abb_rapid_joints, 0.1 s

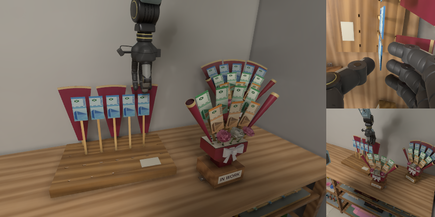R joints 7 58 5 82 -8 35 14, 861 -55 332, 10 -2 -99, 97 -21 10, 18, tips 0 -22 176, 30 20 178, 0 19 178, -30 20 178. Torso joints 823. Base. Camera 188 232 490, 82 -47 -33, -49 -87 3
MoveAbsJ [6.8,57.9,4.7,82.2,-7.8,34.5,13.7], vmax, fine, tool0;
g_MoveTo 17.6;
Set_thumb [0.0,-21.5,176.1];
Set_index [30.3,19.5,177.9];
Set_middle [0.0,19.4,177.9];
Set_ring [-30.3,19.7,178.0];
Set_torso [822.6];
Set_base [0.0,0.0,0.0];

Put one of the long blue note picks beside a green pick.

MoveAbsJ [6.8,58.8,4.7,81.7,-7.8,33.9,13.7], vmax, fine, tool0;
g_MoveTo 17.9;
Set_thumb [0.0,-21.4,176.2];
Set_index [30.3,20.0,178.6];
Set_middle [0.0,18.7,177.9];
Set_ring [-30.3,19.3,178.1];
